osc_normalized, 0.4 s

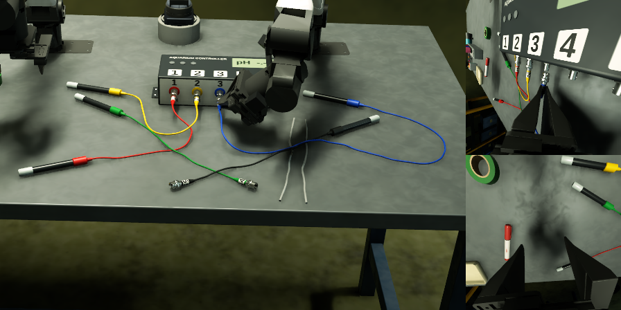R 399 -297 965, -3 -2 -100, -2 100 -1, 75. L 394 87 890, -24 -69 -69, 5 70 -72, 7. Camera 1724 -7 1629, -84 7 -54, 6 100 4

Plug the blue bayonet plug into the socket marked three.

[0.000, 0.000, 0.000, 0.000, 0.000, 0.000, -1.00, -0.031, 0.004, 0.003, 0.001, -0.001, -0.002, 0.94]
